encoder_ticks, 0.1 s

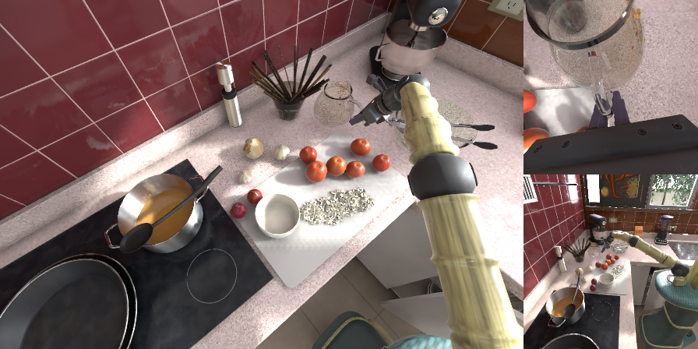R joints 33 71 -36 41 66 64 106, 667 -458 970, 51 6 -86, 11 -99 0, 11. Torso joints 697. Camera 392 148 1602, 43 -29 -85, -64 -77 -6
2425,2852,1634,2509,2799,2779,3255,11,697

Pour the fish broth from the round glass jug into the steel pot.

2428,2892,1644,2459,2805,2761,3276,0,697
